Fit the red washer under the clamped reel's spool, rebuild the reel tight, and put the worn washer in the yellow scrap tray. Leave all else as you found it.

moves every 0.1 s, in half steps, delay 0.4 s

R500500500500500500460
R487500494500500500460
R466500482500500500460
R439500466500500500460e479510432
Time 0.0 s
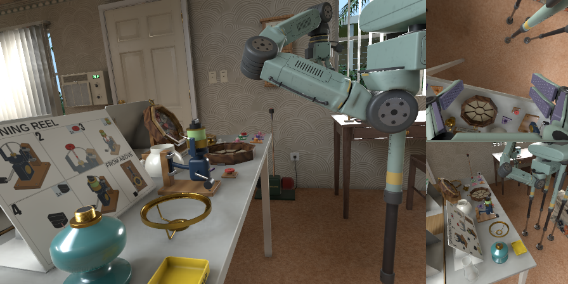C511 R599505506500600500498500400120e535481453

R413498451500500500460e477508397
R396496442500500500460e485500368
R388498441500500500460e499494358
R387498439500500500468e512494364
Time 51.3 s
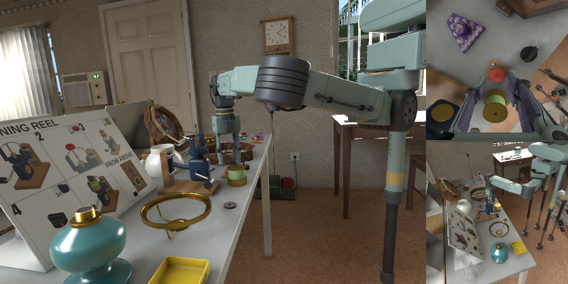C511 R509558474500600500596500527043e535499387

R500534502
R500522502
R502510500
hold
hold
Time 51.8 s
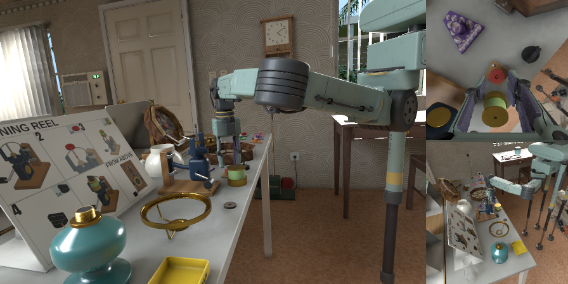C511 R509562474500600500596500527043e535500387

hold
R500500500500500500478
hold
hold
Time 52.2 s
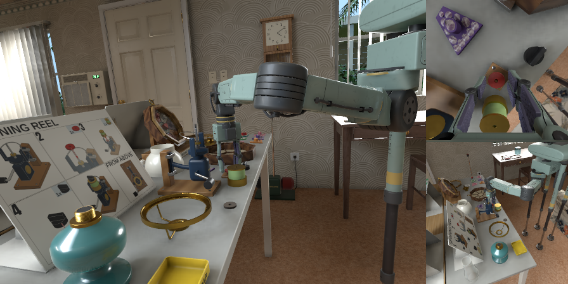C511 R510565474500600500596500527043e534502387

hold
hold
hold
R500488500
R500468500
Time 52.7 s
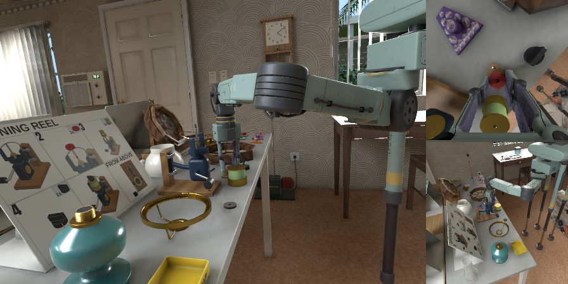C511 R509565474500600500596500527032e534502387

R498438500500504500500
R496410497500508500500
R495392493500514500500
R492386488498520500500
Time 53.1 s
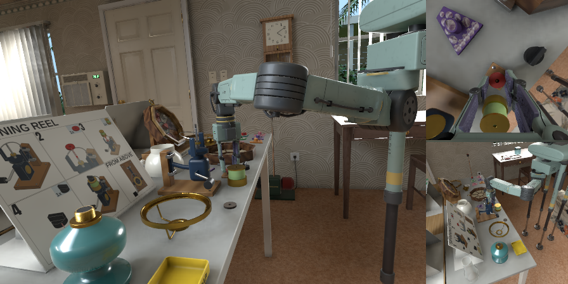C511 R509564474500600500596500527032e534501387

R485386483498524500500
R478388474500526500500
R466398460500524500500
R454412446498524500500
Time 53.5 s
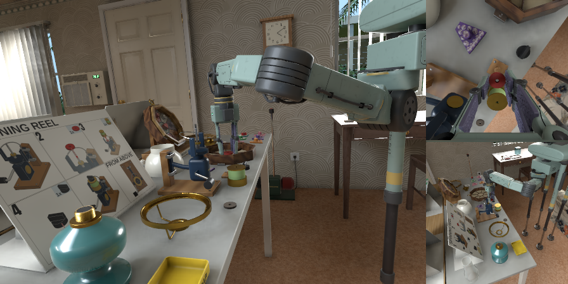C511 R509546473500600501598500522032e537494387

R444438434498524500500
R436464422500524500500
R437488425500524500500
R449508439500524502500
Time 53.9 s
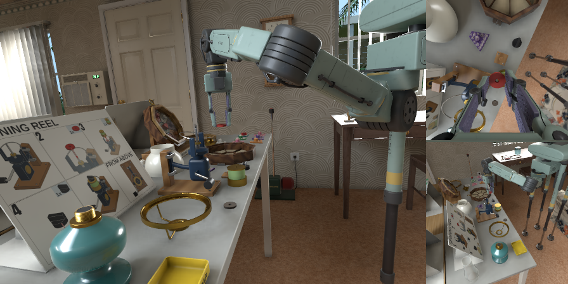C511 R504522468500600500600500504032e540486388

R464516458498522502500
R481518479498516502500e503504492
R493514493e505496495
R498506498500504500500
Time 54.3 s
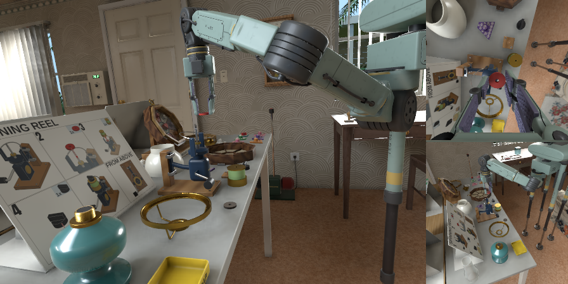C511 R492513452501600501599499485032e541486385

hold
R500500500500500500500
hold
R500504500
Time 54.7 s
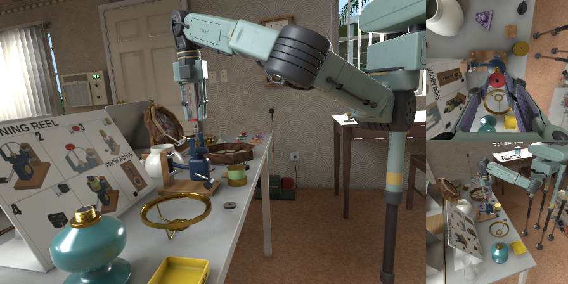C511 R487516447500600500597500474032e542488383

R498510500
R498518500
R500522500
R500530500
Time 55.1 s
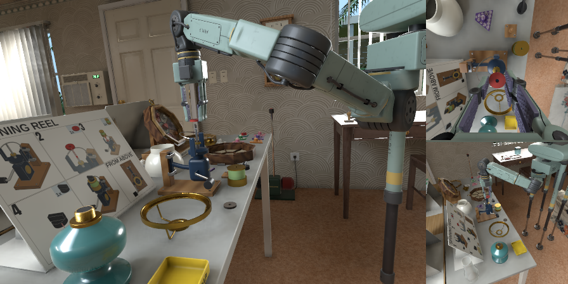C511 R487516447500600500596500473032e542488383

R500542500
R500548500
R500546500
R500536500
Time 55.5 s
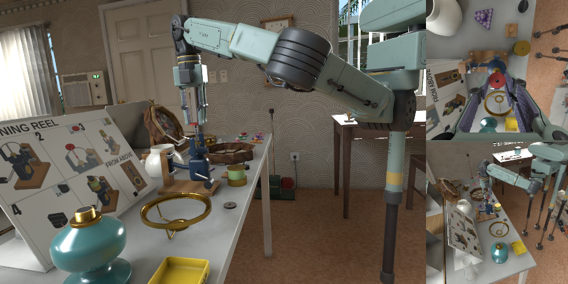C511 R486519447500600500596500473032e542489382

R500520500
R500510500
hold
hold
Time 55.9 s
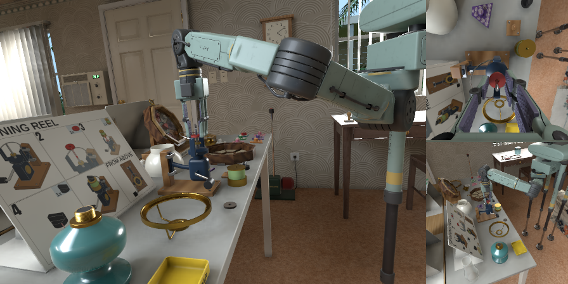C511 R486529447500600500596500473032e541494380

hold
R500500500500500500510
hold
hold
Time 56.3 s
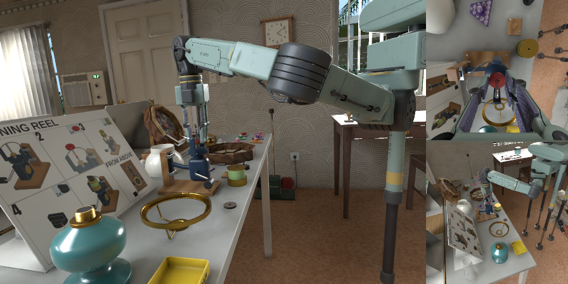C511 R486532447500600500596500473032e541495379

hold
hold
hold
R500486500
R500462500
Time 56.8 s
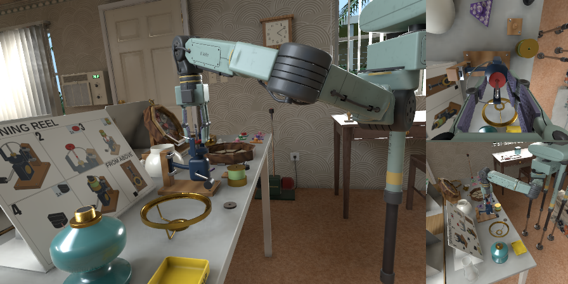C511 R486532447500600500596500473042e541495379

R502438500
R500420500
R510422504500490500500
R529446509500474500500
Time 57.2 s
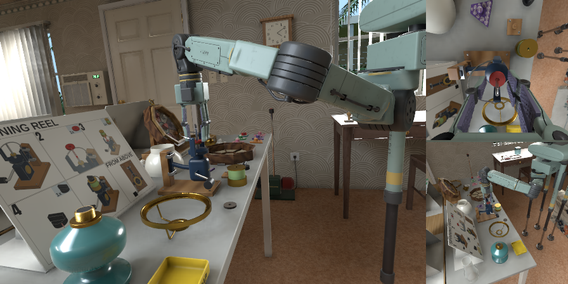C511 R486530446500600500596500473042e541495379

R558474516500460500500
R587502523500448500500
R597534526500440500500
R587572525500438498500
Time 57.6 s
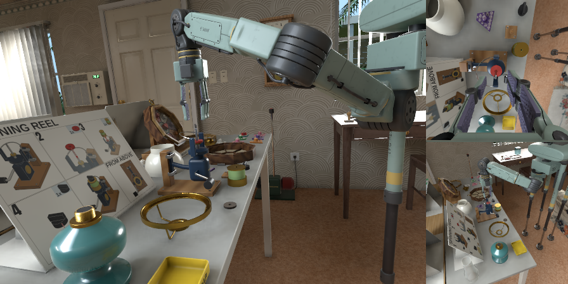C511 R488514447500600500598500479042e542487383

R564600517500440498500
R543620511500440498500e505532470
R525620506502446498500e490556476
R513608504502456498500e487552484
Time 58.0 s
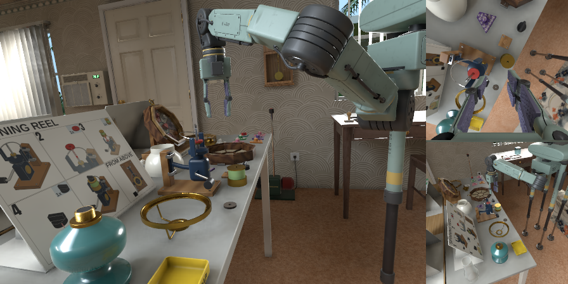C511 R506517452499600500598501518042e549482378

R504580501500470500500e491534490
R502550500e495520495
R502526500e498510498
R500510500
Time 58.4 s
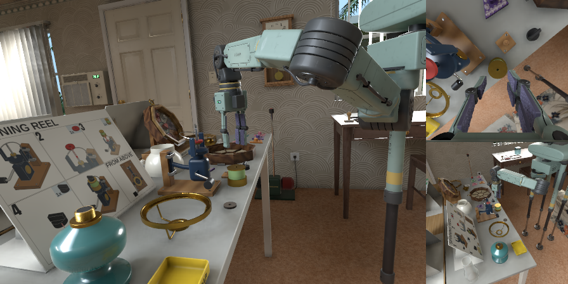C511 R514542454500600500583500556042e550488372

hold
hold
hold
R500502500500500500528
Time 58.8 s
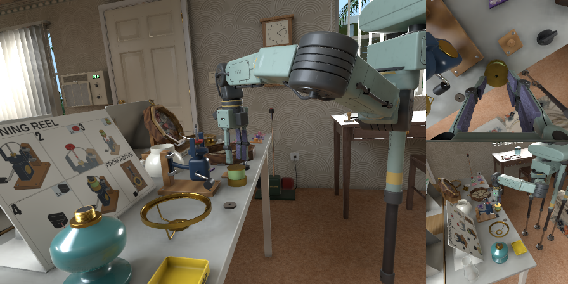C511 R514552454500600500577500564042e549493371

R500506500
R498510500
R498510500
R500510500
R500510500
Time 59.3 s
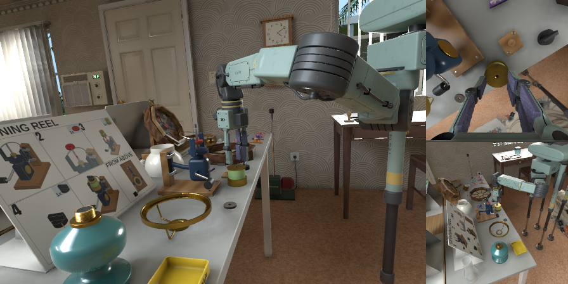C511 R514552454500600500577500564044e549494371

R500510500
R500510500
R500510500
R500510500
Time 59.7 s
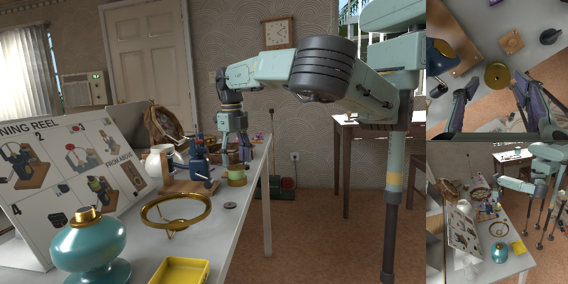C511 R514555454500600500577500564070e548495371

R500508500
hold
hold
hold
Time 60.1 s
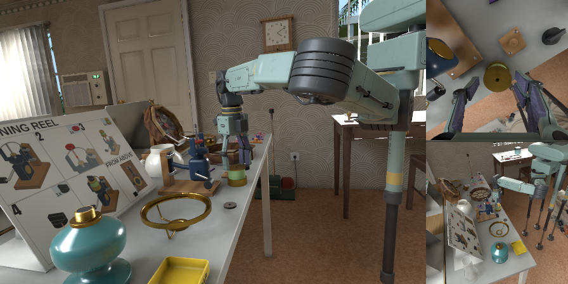C511 R514557454500600500577500564070e548495370

R500500500500500500475
hold
hold
hold
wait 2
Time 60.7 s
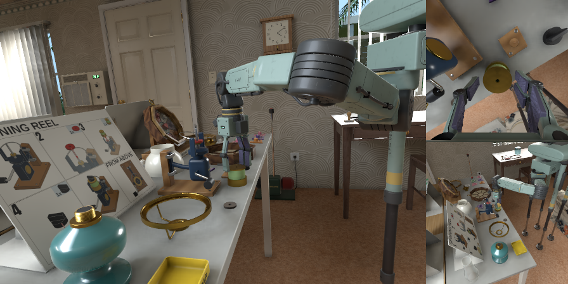C511 R514557454500600500577500564069e548496370

hold
hold
R500486500
R500462500500498500500
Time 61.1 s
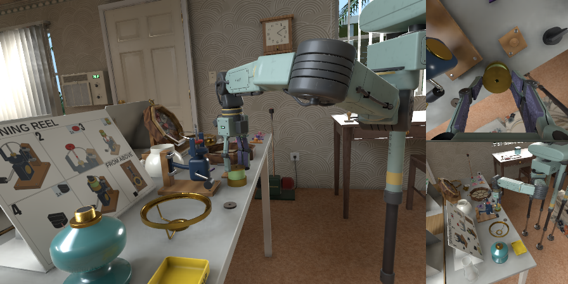C511 R514557454500600500577500564057e548496370

R498428500500488500500
R496394499500474500500
R494376499500462500500e510456516
R488370498500454500500e503464519
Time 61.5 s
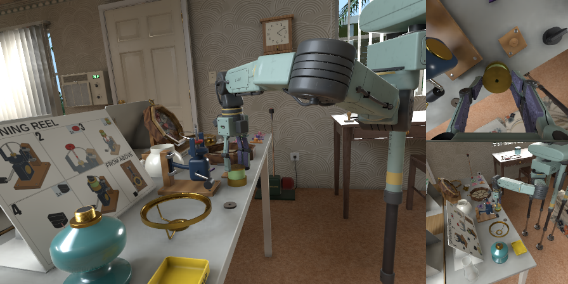C511 R514557454500600500577500564056e548496370

R479376494500452498500
R469374491500450498500
R455384489500450500500e496462538
R436406483498450502500e483478544
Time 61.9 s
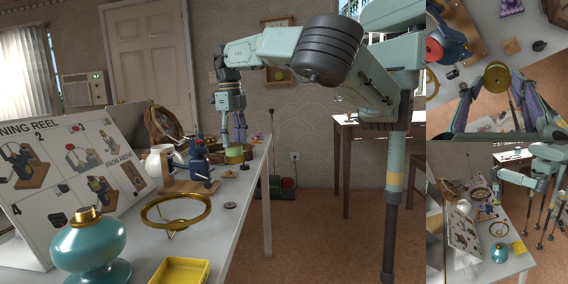C511 R513535454499600500564500577056e551486372

R418442478498450500500
R409474475498450500500
R425508477500460502500
R452536486500476502500
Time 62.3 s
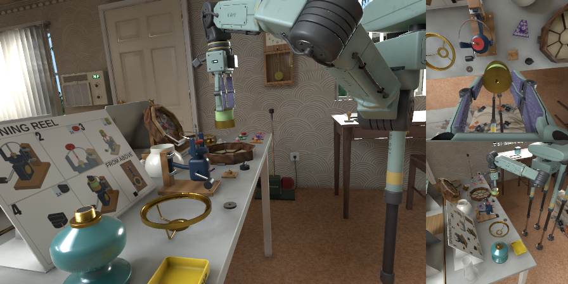C511 R507508452500600501532499595056e552476379

R477544492500488502500
R492536499
R498520500
hold
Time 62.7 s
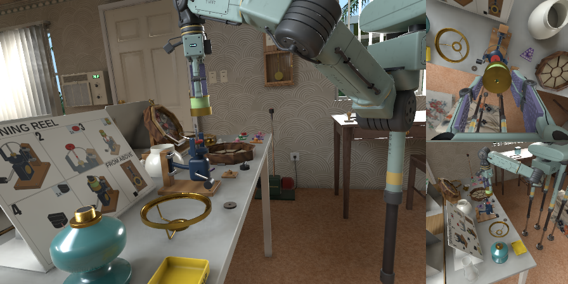C511 R490501447501600500498500600056e548474387

hold
hold
R500508500
R500518500
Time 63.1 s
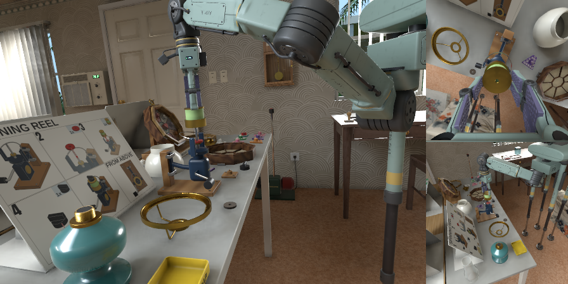C511 R487508447500600500492500600056e547477386

R500530500
R502538500
R500546500
R500548500
R500536500
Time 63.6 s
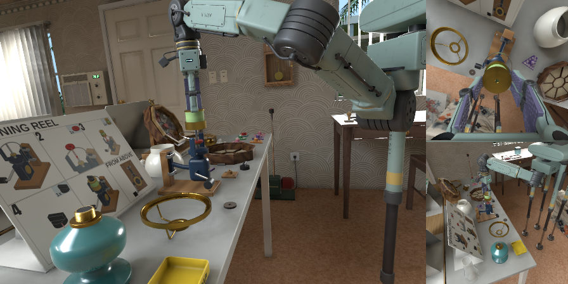C511 R486510447500600500493500600056e547477385

R500520500
R500508500
hold
hold
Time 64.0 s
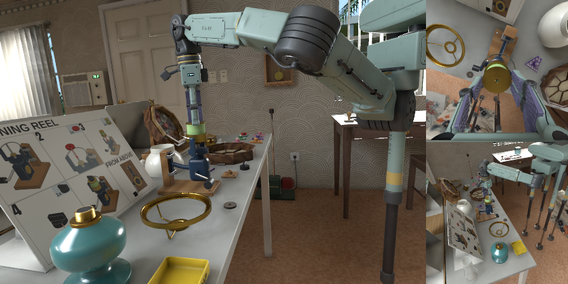C511 R487520447500600500492500600056e546481382

R500500500500500500510
hold
hold
hold
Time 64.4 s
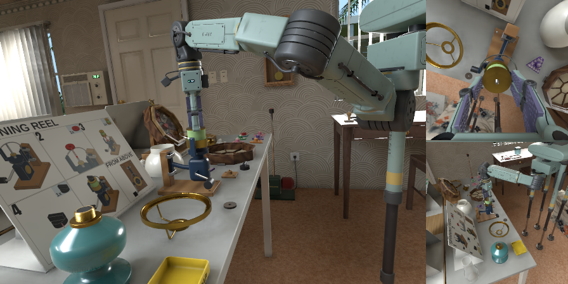C511 R487523447500600500493500600056e546482381

R500496500
R500478500
R504460503
R517456519500494500500
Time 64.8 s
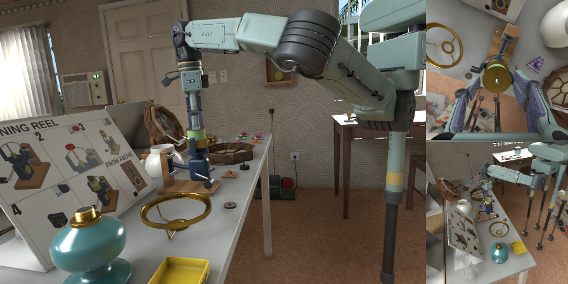C511 R487523447500600500493500600066e546483381

R534466540498488500500
R556484566498480500500e491494519
R573500585500470500500e485502520
R578514592500466500500e475512526
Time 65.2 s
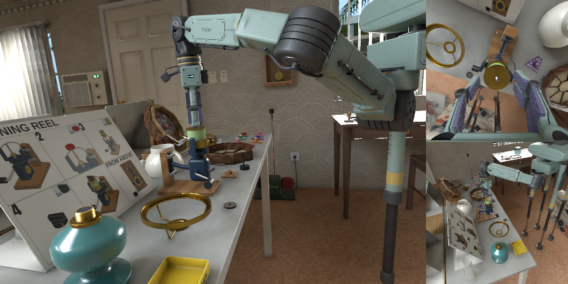C511 R487518447500600500492500600066e546481383

R578524590500466500500e474510532
R576544590500466498500e474514534
R571562583500464498500e467526537
R558580568502464500500e469532529
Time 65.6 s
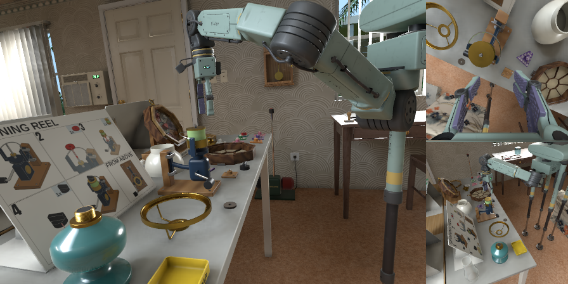C511 R498514460500600500477500597066e545478387

R549596557502466500500e463550526
R537610543502466498500e466556521
R525618531500466498500e473550514
R513606516500474500500
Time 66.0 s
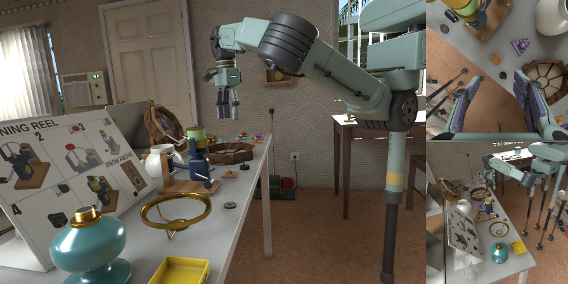C511 R515523479500600499453501588066e539481395

R507588507502484500500
R504562503502492500500
R500538500
R500516500
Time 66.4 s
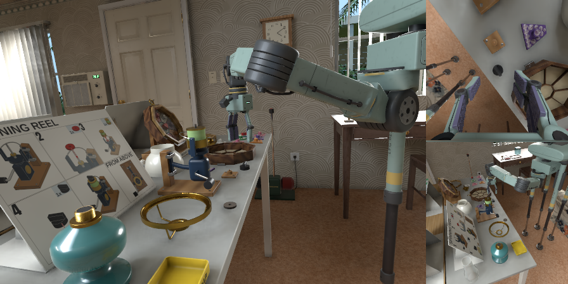C511 R523546489500600499432501573066e532491400

hold
hold
hold
hold
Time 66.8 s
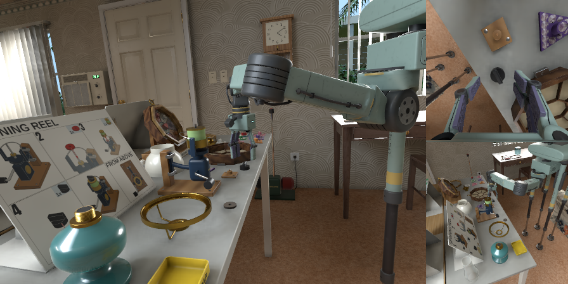C511 R524561490500600500427500568066e530496400

R500502500500500500481
R500506500
R502510502
R502512502
R500512500
R500510498
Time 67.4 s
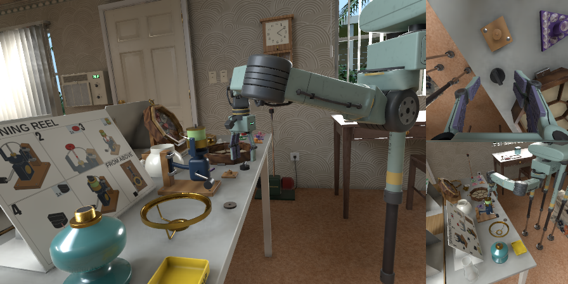C511 R524562490500600500427500568064e530497400

R500510500
R500510500
R500510500
R500512500
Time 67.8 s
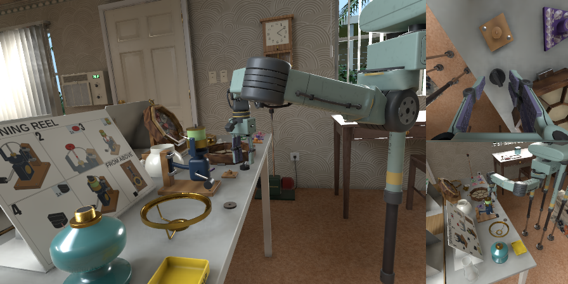C511 R524564490500600500427500568047e530498400

R500512500
R500510500
R500508500
hold
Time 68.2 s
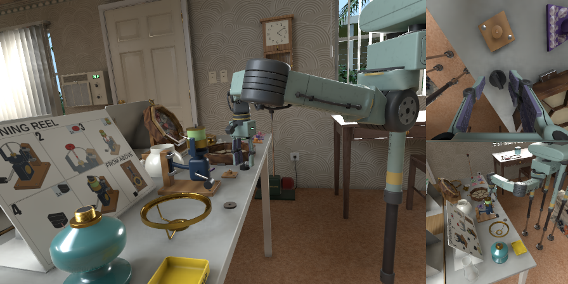C511 R524566490500600500427500568047e529499400

hold
hold
R500500500500500500475
hold
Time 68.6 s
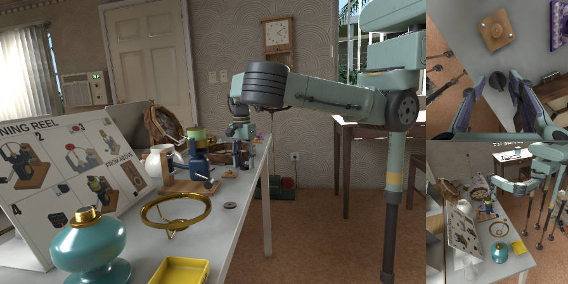C511 R524568490500600500427500568047e529500400

hold
hold
hold
hold
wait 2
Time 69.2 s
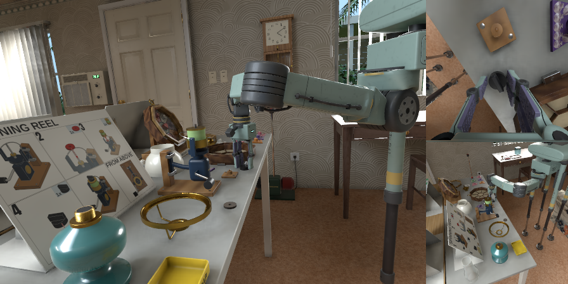C511 R524568490500600500427500568035e529500400

R500486500
R500464500500498500500
R498434498500492500500
R495404495500484500500e515458494
